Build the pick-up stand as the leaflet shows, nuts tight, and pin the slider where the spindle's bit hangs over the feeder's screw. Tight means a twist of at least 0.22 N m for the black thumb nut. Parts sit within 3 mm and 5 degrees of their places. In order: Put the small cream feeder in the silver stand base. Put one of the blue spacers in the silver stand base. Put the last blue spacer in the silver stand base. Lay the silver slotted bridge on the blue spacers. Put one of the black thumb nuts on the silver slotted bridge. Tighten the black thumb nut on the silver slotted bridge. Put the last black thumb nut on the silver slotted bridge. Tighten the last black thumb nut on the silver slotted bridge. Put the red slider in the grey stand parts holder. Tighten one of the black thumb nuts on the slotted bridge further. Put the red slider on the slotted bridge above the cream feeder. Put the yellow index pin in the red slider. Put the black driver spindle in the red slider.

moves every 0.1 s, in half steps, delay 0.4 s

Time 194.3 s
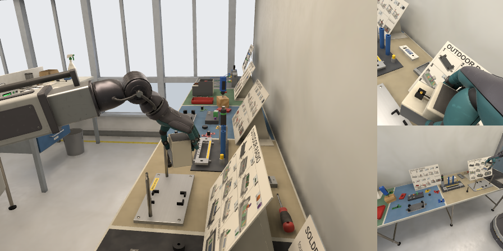C520 R493586439495597523598500522052t515514622i522581623m504581623r487581619l471591604e445542410

R483556524500446503500
R484558526500444503500
R484560526500444503500
R483562527500444503500
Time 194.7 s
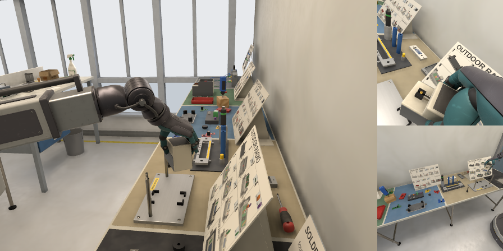C520 R490595443488597520589501545052t515514622i522581623m504581623r487581619l471591604e449549409

R481560528500444503500
R481560528500444503500
R483558527500446503500
R483556527498448501500
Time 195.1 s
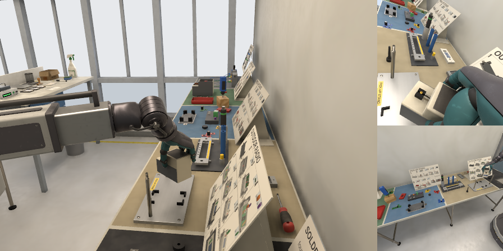C520 R486609449480597513564503577052t515514622i522581623m504581623r487581619l471591604e457560411

R485548523498454501500
R488536518500464500500
R493516507501480502500
R498500501
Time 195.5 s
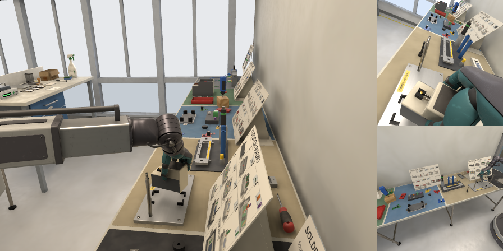C520 R483621454476597504534504594052t515514622i522581623m504581623r487581619l471591604e466572418

hold
hold
Rt505546480m500485496l499500500
hold
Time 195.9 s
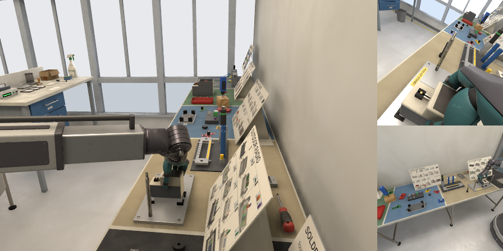C520 R480628457475597499513505599052t515514622i522581623m504581623r487581619l471591604e470577421

R500496500
R501496502504498499500
R502500503
R501502502
R500504500
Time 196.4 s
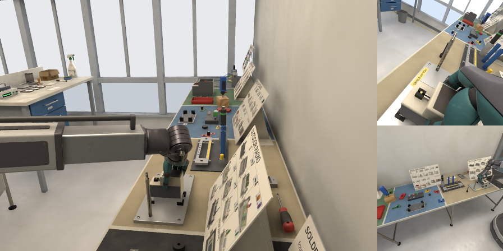C520 R480628457475597499513505599052t515515622i522581623m503581623r487581619l470591604e469577421

R500506497
R500506497
R500504497t503545481i499474496r501492500l501500500
R500504497
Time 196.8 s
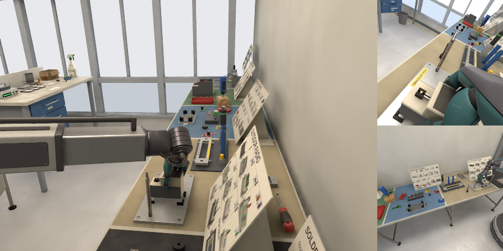C520 R481629458475597500512503599052t515515622i522581623m503581623r487581619l470591604e470578421

R502504499
R502504499
R500506497
R500504497
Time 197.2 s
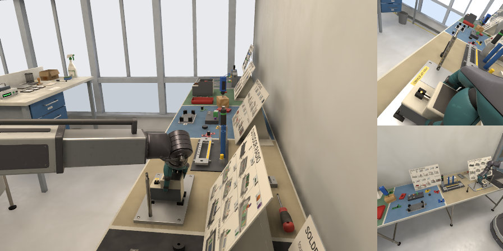C520 R481632458475597500512503599052t515515622i521581623m503581623r488581620l471591604e470580421

hold
hold
R502494499
hold
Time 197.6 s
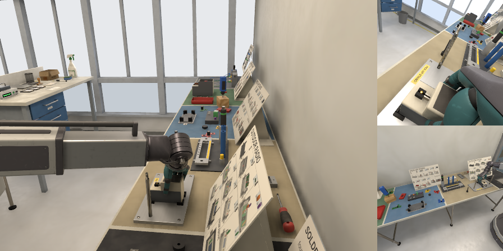C520 R481634458475597500512503599052t515515622i521581623m503581623r488581620l471591603e470582421

Rl501501500
hold
hold
hold
hold
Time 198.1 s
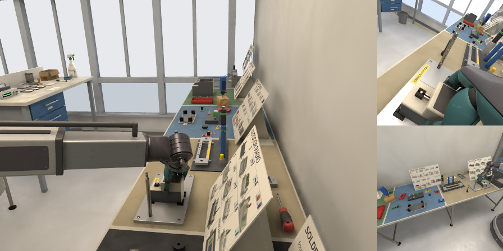C520 R481634458475597500512503599052t515515622i521581623m503581623r488581620l471593603e470582421

Rl499501500
R500498497t501534489i500482498m501490498r500495500l500501500
Rt500510499i500495500m500497500r500498500
Rt500499500i500501500m500501500r500501500
hold
Ri500501500m500501500r500501500l500501500
Rt500500499m500501500r500501500
Rt500498500i500503500m500503500r500503500l500503499
Rt500492500i500507500m500506500r500506500l500505498
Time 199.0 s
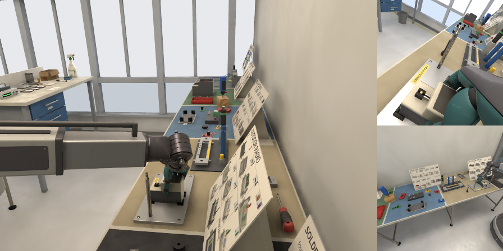C520 R481634458475597500512503599057t515512622i521583623m503583623r487583620l471593603e470582421

Rt500491500i500509499m500508500r500508500l500506497
Rt500495500i500505499m501505500r500505499l500504498
Ri500501500m501501500l501501499
Rt500501500i500499500l501499500
R502494499t500499500i499500500m500501500r500502500l501500500
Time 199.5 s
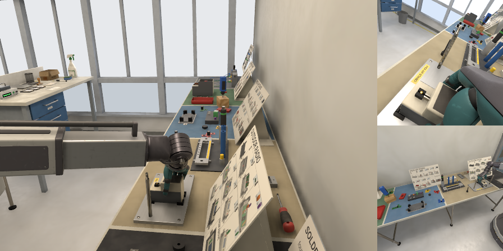C520 R481634458475597500512503599069t515505622i521590623m503589623r487589620l471598600e470582421

R500474497t500496500i500503499m500504500r500505500l500502499
R500452497r500504500
R502432496l499500500
R511426492501504502500i500501500l500499501
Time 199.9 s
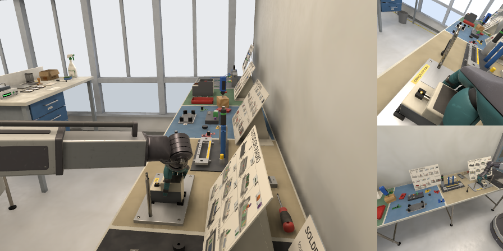C520 R481633458475597500512503599072t515504622i521591622m504591623r487591619l472599600e470581421

R536442479501512502500l500498501
R564464462500520500500
R589488446500528500500l500498501
R602498439500532500500l500498501
